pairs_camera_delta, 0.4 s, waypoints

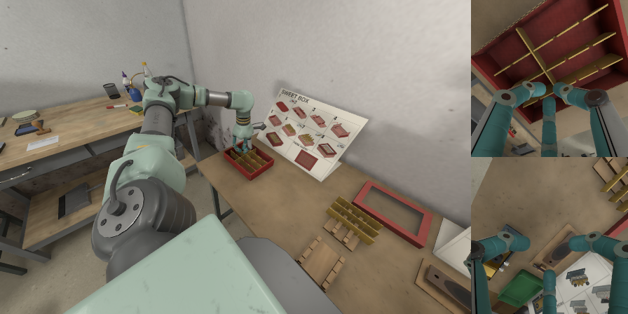R 468 250 272, 0 73 69, 67 -51 54, 53, tips 0 -35 136, 30 18 136, -30 17 136. L 36 -37 756, 2 72 69, 63 53 -58, 12, tips 0 14 147, 12 -7 147, -12 -7 147. Base. Head 52 43. Camera 1410, 0 -73 -69

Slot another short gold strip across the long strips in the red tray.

R: position x=+0 y=+0 z=+0 grip=+1 index index_x=+0 index_y=+0 index_z=+0 middle middle_x=+0 middle_y=+0 middle_z=+0 | L: position x=+4 y=-4 z=-9 rotation rx=-0.1 ry=+0.7 rz=+0.7 grip=+2 thumb thumb_x=+0 thumb_y=+2 thumb_z=+0 index index_x=+2 index_y=-1 index_z=+0 middle middle_x=-3 middle_y=-1 middle_z=+0 | base forward=+0 left=+0 turn_left=+0.0
